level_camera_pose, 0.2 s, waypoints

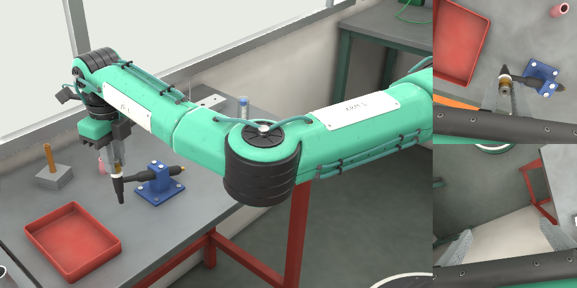R 346 387 1287, 0 100 0, -84 0 -54, 110. L -216 564 783, 1 100 0, 53 -1 85, 20. Camera 698, -1 55 83, 100 2 0
R587597572500600500416500446110 L446641446501600500553499585020

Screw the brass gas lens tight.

L446641446500600501540499591029
